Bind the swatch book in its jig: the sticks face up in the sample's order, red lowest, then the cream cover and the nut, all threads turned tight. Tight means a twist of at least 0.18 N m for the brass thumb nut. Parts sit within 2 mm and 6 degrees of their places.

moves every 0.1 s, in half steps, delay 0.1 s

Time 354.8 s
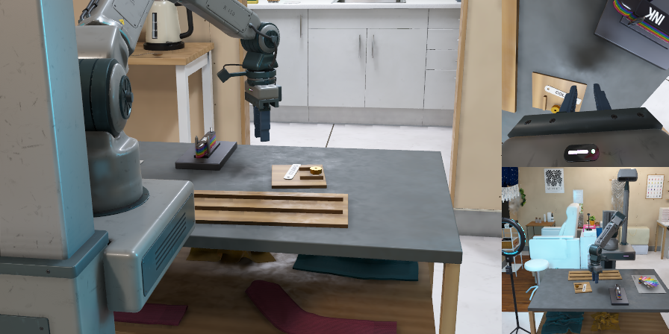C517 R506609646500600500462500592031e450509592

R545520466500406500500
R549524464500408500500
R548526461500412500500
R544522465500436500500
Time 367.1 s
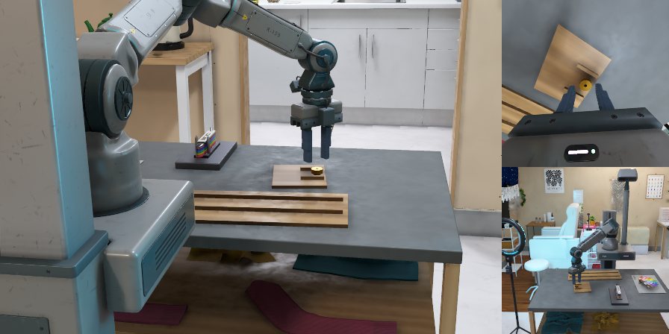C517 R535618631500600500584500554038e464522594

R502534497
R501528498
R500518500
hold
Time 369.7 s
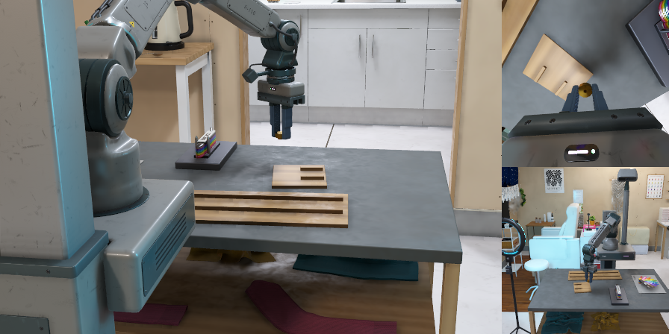C517 R515608648500600500427500569024e460511591

R468492527499404502500
R468492527499404502500
R467494529500404500500
R467492529500404500500
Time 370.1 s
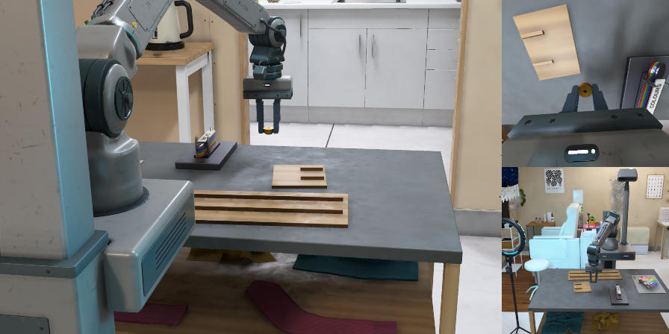C517 R508606653500600500400500506024e461510590

R467494529500404500500
R468494527499404502500
R468496527499404502500
R467496529501404503500
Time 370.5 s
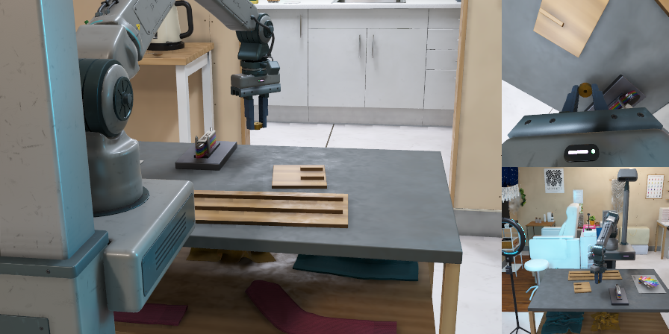C517 R501605659500600499420500439024e462509589

R467498529502406501500e500508504
R467498529500406500500
R465500528500404500500
R467500529500404500500
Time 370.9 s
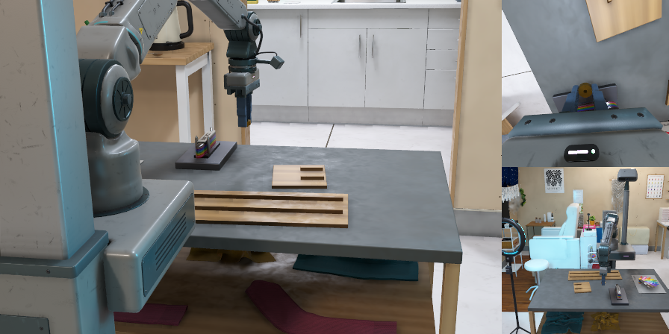C517 R494604666500600500478500402024e463512590

R467500529501404503500
R467500529499404502500
R467502529500404500500
R467504529500404500500
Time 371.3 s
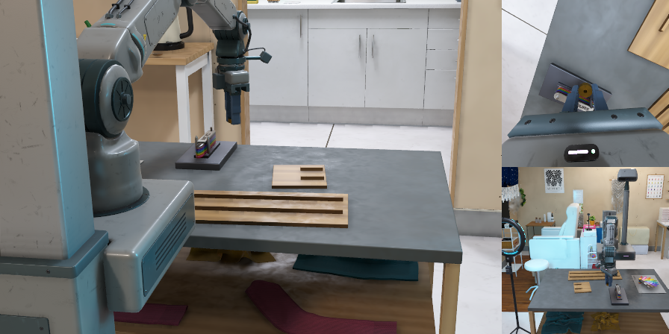C517 R487604672500600500547500412024e464515592

R468502527500408500500
R472502523502428501500
R477500519501450503500
R481502517499462502500
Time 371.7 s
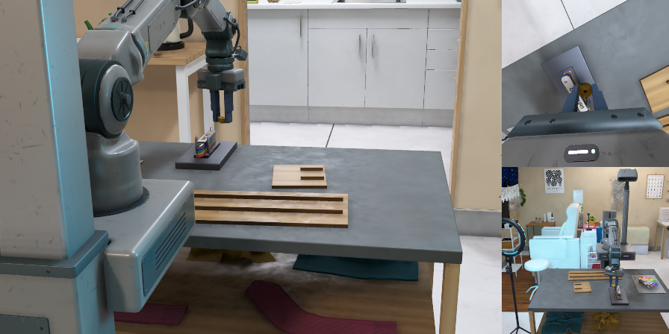C517 R480605677500600500588500453024e464520594

R481504517500462500500
R476504516500462500500e513526505
R471502522500466500500e527544505
R470500527500472500500e528560507
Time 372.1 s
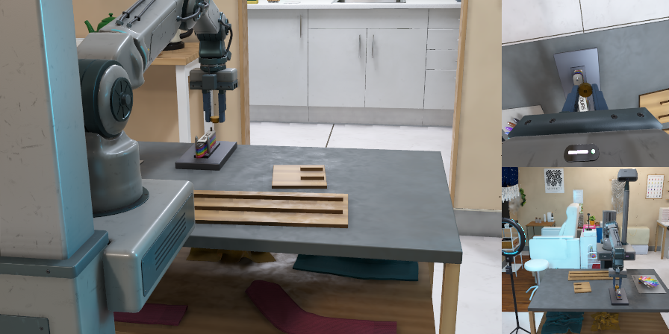C517 R476605681500600500598500479024e465525596

R482500519500484500500e515544506
Re505518503
hold
hold
